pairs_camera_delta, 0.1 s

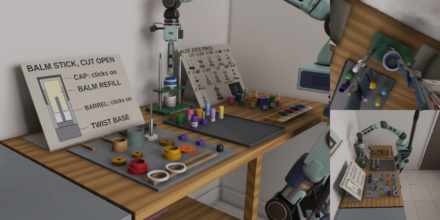R 23 -181 1624, -2 97 26, 4 -26 97, 65. Base. Camera 441, 1 -97 -26

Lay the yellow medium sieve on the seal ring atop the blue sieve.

position x=+0 y=-1 z=-49 rotation rx=+0.0 ry=-0.5 rz=-0.2 | base forward=+0 left=+0 turn_left=+0.0
